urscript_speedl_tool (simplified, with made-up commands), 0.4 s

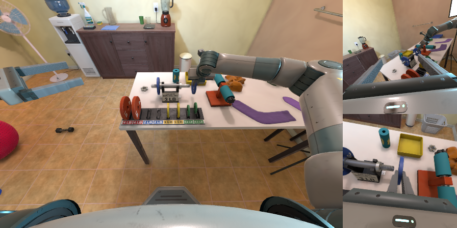R 151 433 609, 0 81 59, 100 -1 1, 12. L -361 222 374, 67 16 73, 73 6 -68, 128. Base. Camera 570, 0 77 64, 100 0 0

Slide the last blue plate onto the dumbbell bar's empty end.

right: speedl(in_tool([0.002, -0.016, 0.005, 0.00, 0.00, 0.00]), a=5)
right: rq_move(254)
left: speedl(in_tool([0.000, 0.000, -0.001, 0.00, 0.00, 0.00]), a=5)
left: rq_move(0)
set_base([0.000, 0.000, 0.000])
